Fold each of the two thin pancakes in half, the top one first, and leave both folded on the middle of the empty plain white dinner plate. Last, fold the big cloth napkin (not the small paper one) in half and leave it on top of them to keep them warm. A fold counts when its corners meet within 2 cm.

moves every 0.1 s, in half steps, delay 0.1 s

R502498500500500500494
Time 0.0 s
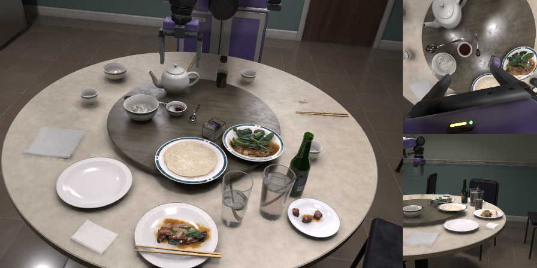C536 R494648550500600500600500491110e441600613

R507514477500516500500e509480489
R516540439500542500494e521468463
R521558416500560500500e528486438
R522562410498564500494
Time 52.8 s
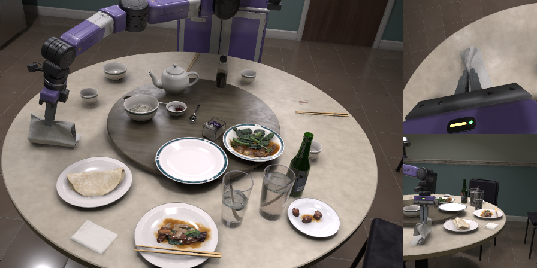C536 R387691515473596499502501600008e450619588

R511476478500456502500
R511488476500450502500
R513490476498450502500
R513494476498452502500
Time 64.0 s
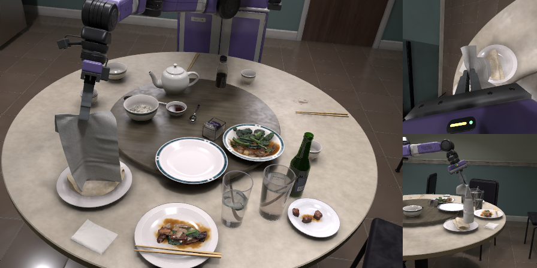C536 R435648461486588455474540588007e465600573

R509494489494508517500
R508492485493510521500
R506494487493510519500
R507494493495506511500
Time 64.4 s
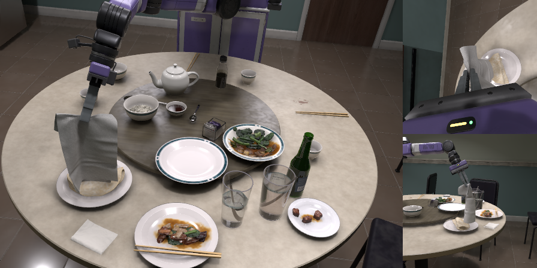C536 R436648457471583453475541588007e464598574

R502494498
hold
hold
hold
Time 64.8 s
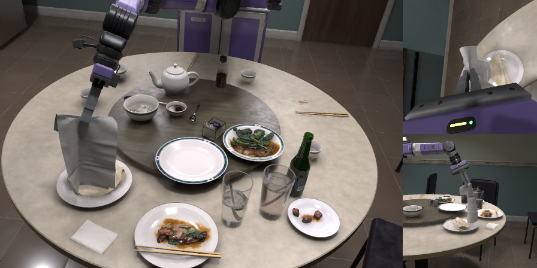C536 R436648457469582453475541588007e465598574

hold
R507500495497514496500
R515504490495528493500
R518506485493534491500
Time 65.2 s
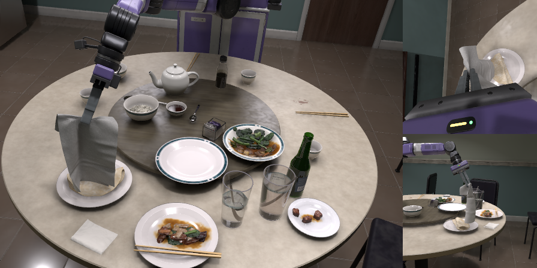C536 R438648456468583454482543589007e466598573

R514506488492532489500
R513510492495528491500
R506514499497524492500
R501522508499514494500
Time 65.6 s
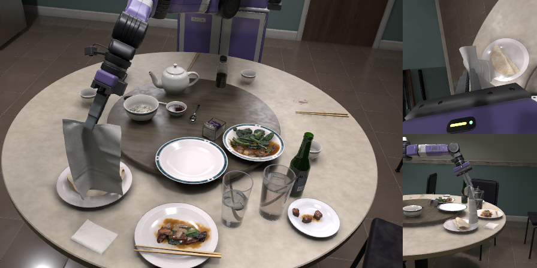C536 R440651453464583458506547588007e472599568

R493526519503506495500
R487528526506498497500
R484528531506492497500
R484528532506488497500
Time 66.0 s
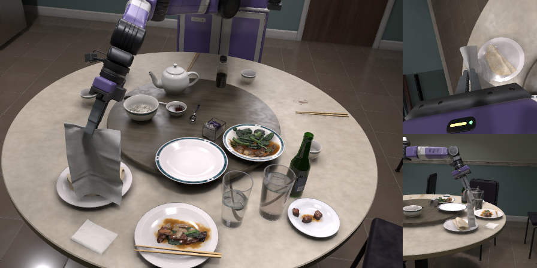C536 R438657458465585461510545589007e470601568

R484526532508488497500
R484526532508486497500
R484526532508486497500
R485526534508482497500
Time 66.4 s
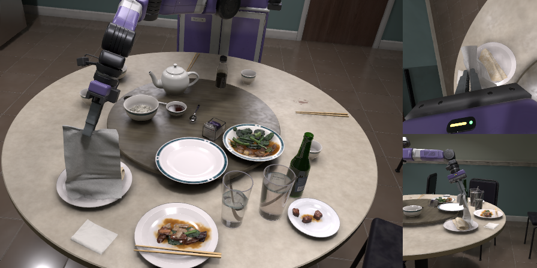C536 R434665465471588463501539592007e461604576

R487524534508476499500
R487524534508474499500
R489524534508474499500
R487524534508476499500
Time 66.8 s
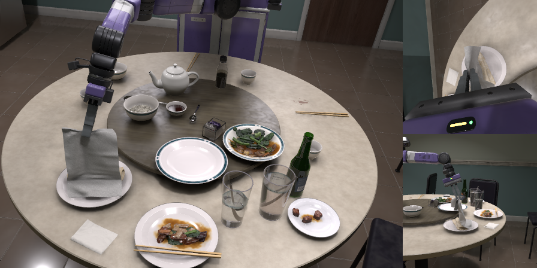C536 R431670472478591464486534593007e457606581

R488522532508478499500
R495512521506486499500
hold
hold
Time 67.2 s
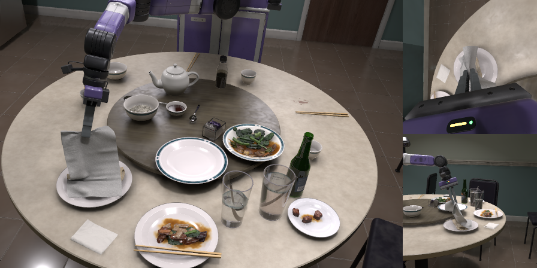C536 R429675477483592466474529592007e453609585

hold
R498500516496502501500
R496504531494506501500
R493504537494508501500
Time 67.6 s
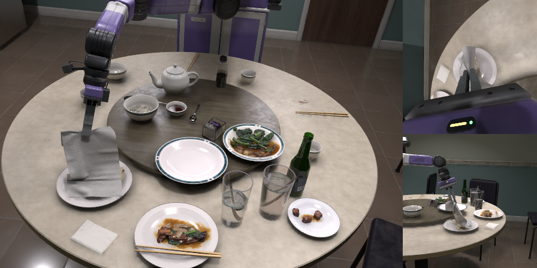C536 R428675480482592464475531592007e451609587

R497504535494506499500
R495504537494506499500
R495504537494508499500
R497504537494508499500
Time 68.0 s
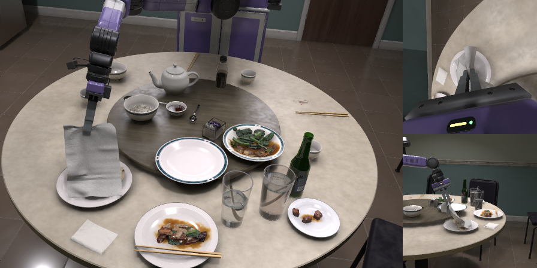C536 R427677487481590461480535591007e445608598

R497504533494506499500
R499500520
hold
R502496500
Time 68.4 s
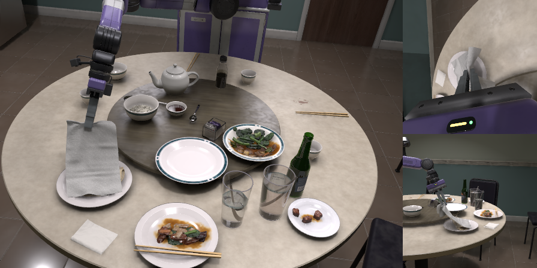C536 R427678493480589459484539591007e442608606

hold
hold
hold
hold
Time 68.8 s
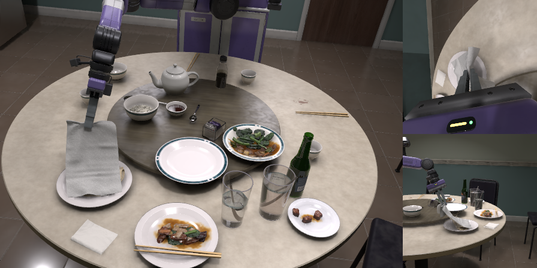C536 R427678493480589459484538591007e442608606

R502498500
hold
R502496500498500502500
R502496502
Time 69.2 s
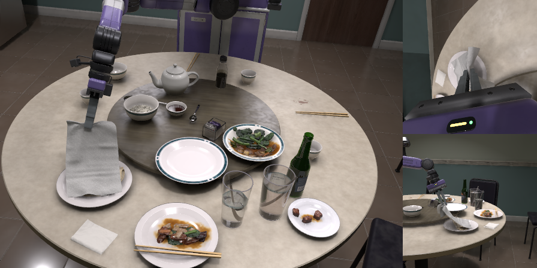C536 R427678492479589458483539591007e442608606

hold
hold
hold
hold
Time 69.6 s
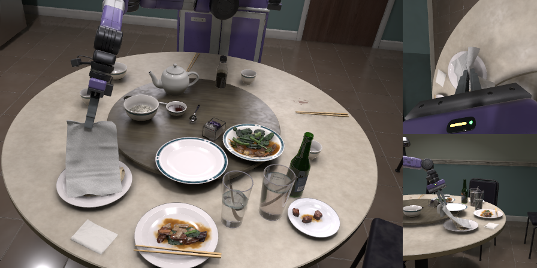C536 R427678492479588458483539591007e442608606

R500474498508502499500
R499452496514502500500
R501442496518502501500
R500446498518502501500
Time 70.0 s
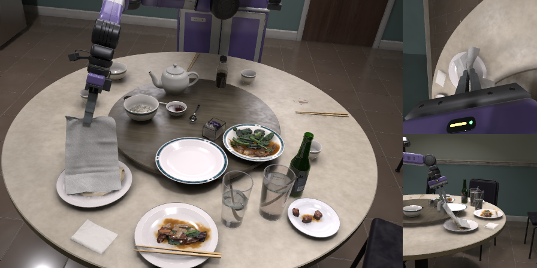C536 R427672492479591465484532593007e444605602

R500446500516504502500
R498448502516506502500
R497450505516508500500
R495452509514508500500
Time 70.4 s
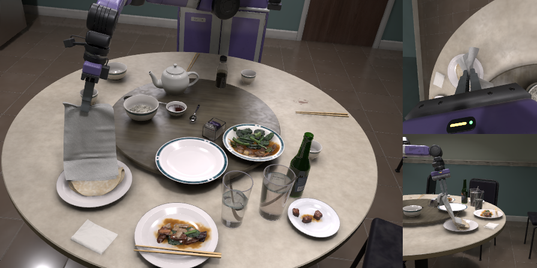C536 R426659492477595479488519598007e452596591

R494462515514510502500
R491472519514510502500
R487486526514508500500
R486496530512508498500
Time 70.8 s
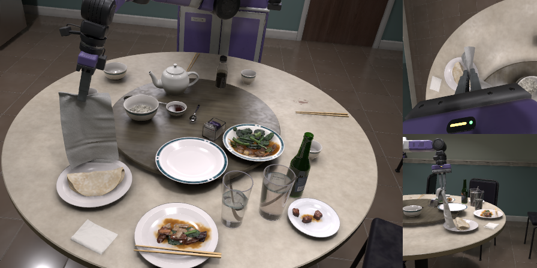C536 R424653496476597491495508600007e456594586

R493498521
hold
hold
hold
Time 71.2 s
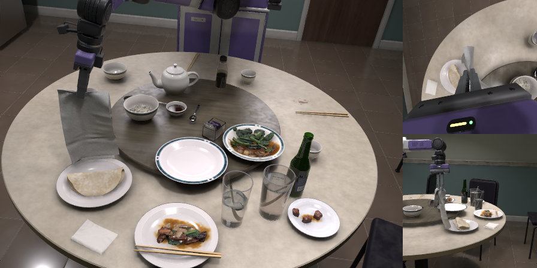C536 R423654498476597494497505600007e456593586

hold
hold
hold
hold
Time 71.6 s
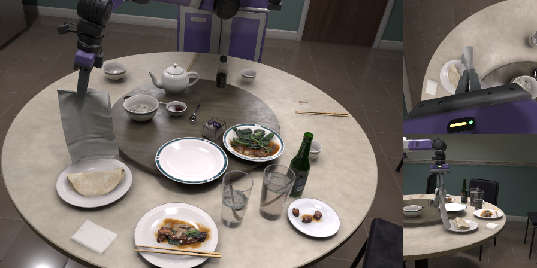C536 R423654498476597494497505600007e456593586

hold
R509502479
R516508457498500500500
R519510449496500501500
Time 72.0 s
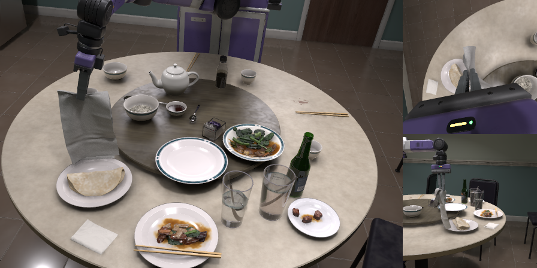C536 R424654495477597494497505600007e457594584

R517510451494500501500
R519512449494498501500
R519514447492496501500
R521514447492494501500
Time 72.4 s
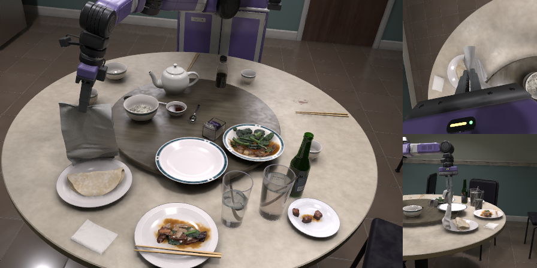C536 R428658482477597489496510599007e467600571

R521514449490494499500
R521516451488494500500
R518514453488492500500
R518516453486490500500
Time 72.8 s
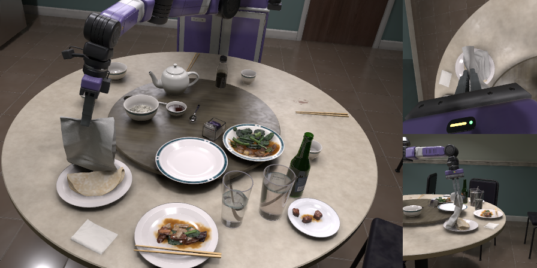C536 R432662471478596481490517598007e473604565

R518516453484490500500
R516516453484490500500
R516516457484492500500
R511508474
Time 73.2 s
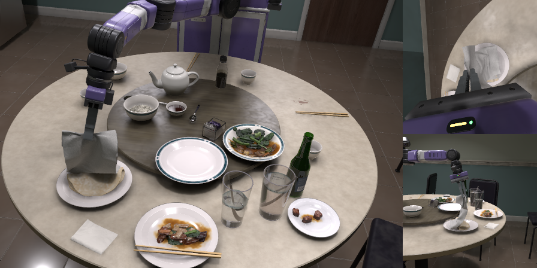C536 R436666462480593470484527595007e474607564

R503498492496498501500
hold
R500496502
hold
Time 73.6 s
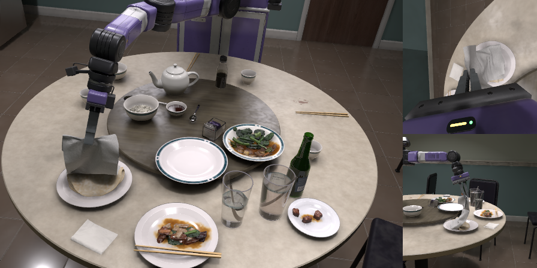C536 R436667459480592467483530594007e474608564

hold
hold
hold
hold
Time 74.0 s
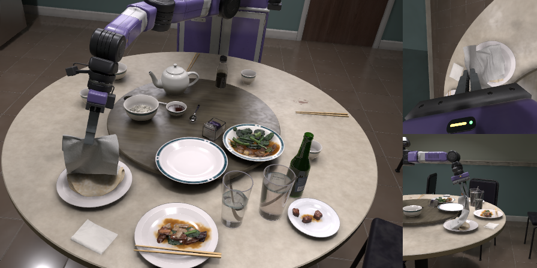C536 R436667459480592467483530594007e474608564

hold
R507500489494498499500
R513506478486496498500
R514508474484494498500
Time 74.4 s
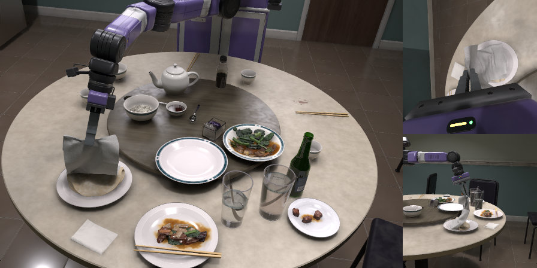C536 R438668457481590462482535592007e472609565

R514506474484494498500
R516506473483494496500
R514506474483494496500
R514506472484494498500
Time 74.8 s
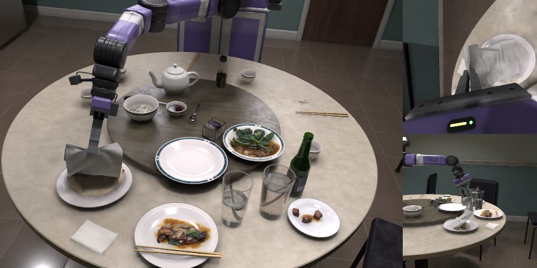C536 R441670451485586450478546586007e468612568

R513506474486494498500
R508502487
R504498497496500501500
R502496500498500500500
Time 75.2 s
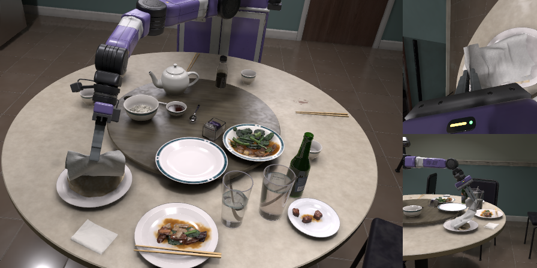C536 R443672447487582445477552582007e467614568

hold
hold
hold
hold
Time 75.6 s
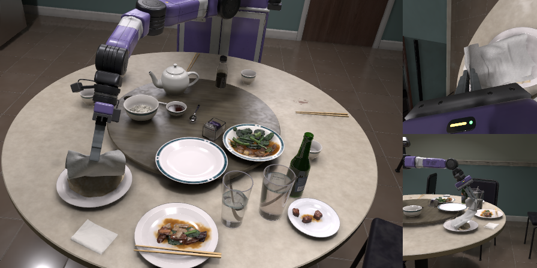C536 R443672447487582444477552582007e467614569

hold
hold
hold
hold
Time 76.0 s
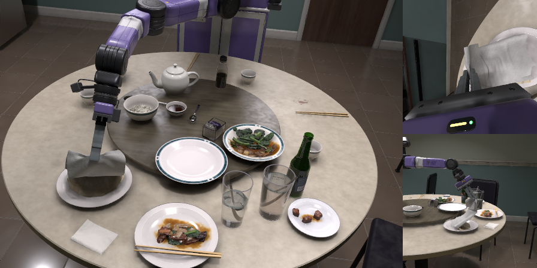C536 R443672447487582444477552582007e467614569

R502488498
R503482495
R503478494
R501480496
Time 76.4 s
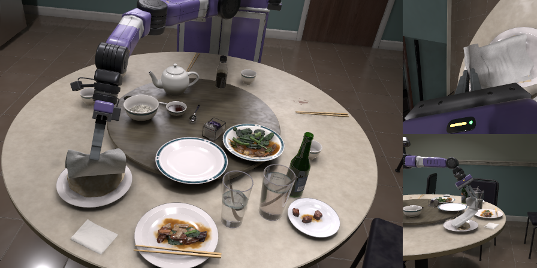C536 R443669446487582444477552582007e469613567

R502486498
R502492500
hold
hold
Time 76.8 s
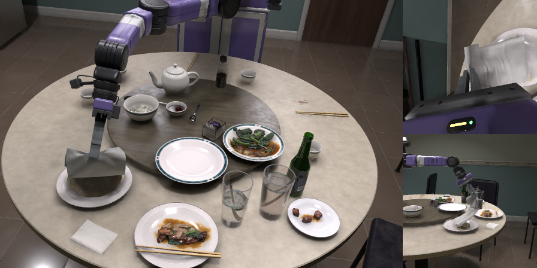C536 R443668445487582444477552582007e470613567

hold
hold
hold
R500496502
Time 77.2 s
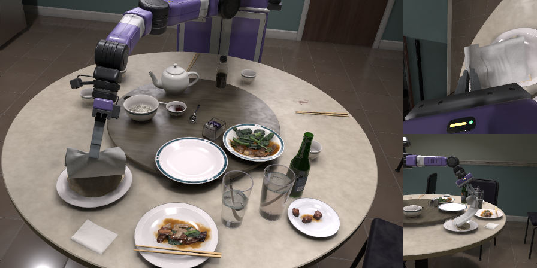C536 R443668445487582444477552582007e470613567

hold
hold
hold
R497512510506500501500
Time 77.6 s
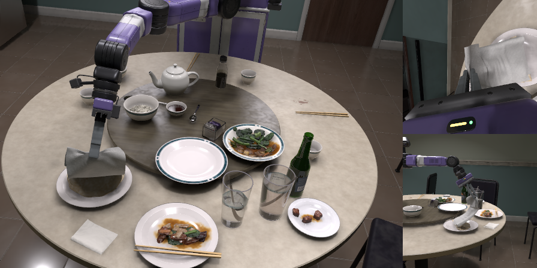C536 R443668445487582444477552582007e469613567

R493528519512500502500
R491532523515500504500
R492526527515500504500
R491520534517502504500
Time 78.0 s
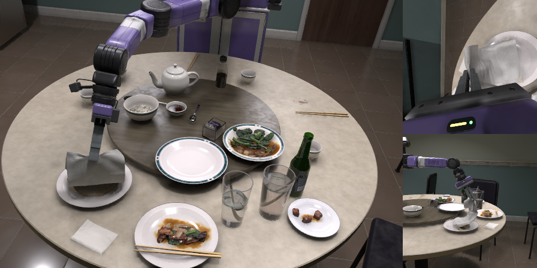C536 R441674449485586452476544586007e471614565

R489516538517506504500
R488512542519506505500
R486510544519506505500
R490510544519504505500
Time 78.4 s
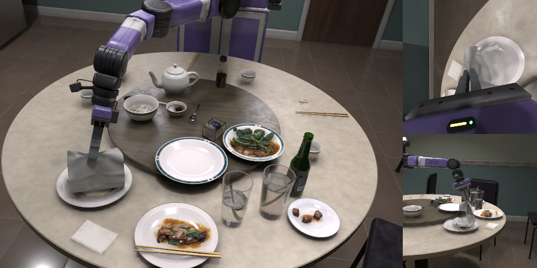C536 R439678458481592464477531592007e472614565

R488512544519502505500
R490512542519500503500
R490512542519500503500
R491516540517498504500
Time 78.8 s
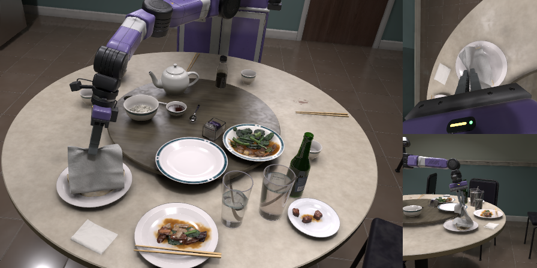C536 R436682468477595479478516596007e472614565

R491518538515498504500
R489520538515498504500
R493518533515498504500
R495510521
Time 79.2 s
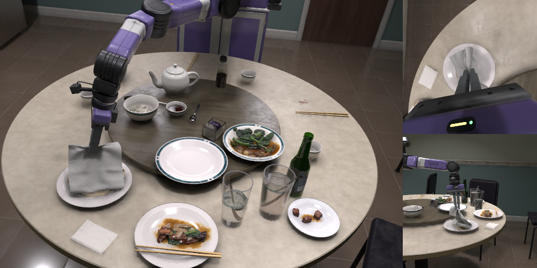C536 R433686475475596488476505597007e471615565

hold
hold
hold
hold
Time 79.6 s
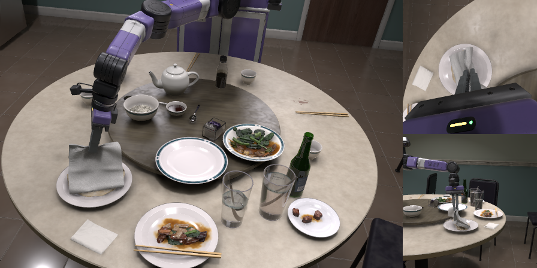C536 R433687476474596490476503597007e471615566

hold
hold
hold
hold
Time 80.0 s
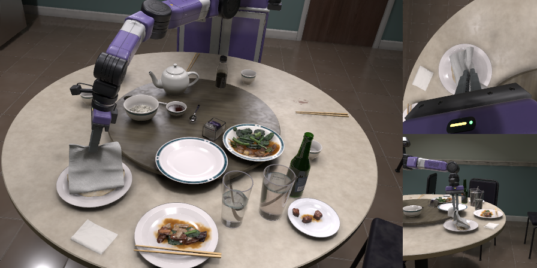C536 R433687476474596491476503597007e471615566

hold
R498498512502498500500
R495500523504496501500
R492502527506496501500
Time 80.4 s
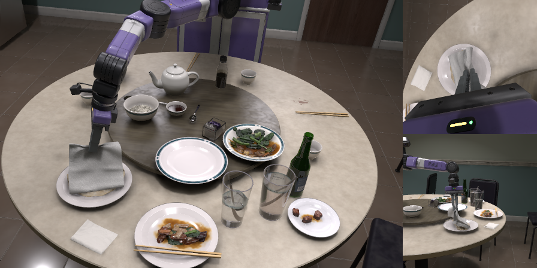C536 R432688479474596492474501597007e469615567

R492502527506496501500
R492502527504496501500
R493500525504496501500
R496498517
